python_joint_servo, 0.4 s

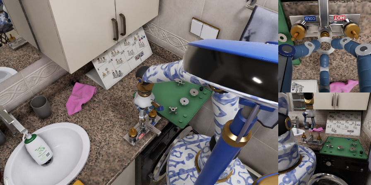R joints -46 11 -9 118 2 51 -56, 352 231 145, 0 0 -100, -4 100 0, 24, tips 0 -18 145, 19 11 145, -18 10 146. Torso joints 569. Base. Camera -260 428 1071, 61 -17 -77, -26 -97 1
arm.servo_j([-0.808, 0.191, -0.151, 2.067, 0.032, 0.885, -0.973])
arm.gripper.move(0.024)
arm.move_thumb(0.000, -0.018, 0.145)
arm.move_index(0.019, 0.011, 0.145)
arm.move_middle(-0.018, 0.010, 0.146)
torso.move(0.569)
base.move(0.000, 0.000, 0.000)

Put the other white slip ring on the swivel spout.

arm.servo_j([-0.851, 0.242, -0.208, 2.107, 0.074, 0.793, -1.015])
arm.gripper.move(0.010)
arm.move_thumb(0.000, -0.012, 0.143)
arm.move_index(0.011, 0.006, 0.141)
arm.move_middle(-0.009, 0.006, 0.142)
